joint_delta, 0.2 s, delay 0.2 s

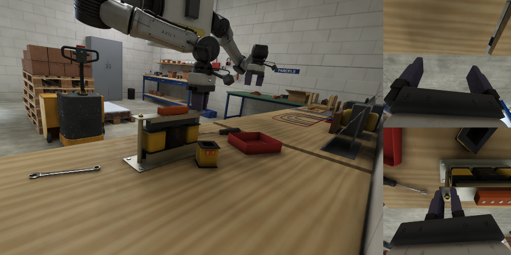R joints 66 42 -92 105 68 -77 -135, 472 -188 149, 0 0 -100, 34 -94 0, 17. L joints -25 58 13 144 60 -104 39, 249 373 228, 0 0 -100, 0 -100 0, 94. Torso joints 527. Base. Camera 962 -583 252, -77 58 -27, 58 81 10

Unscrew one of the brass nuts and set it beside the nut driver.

R469500543499486474912483 B500500500
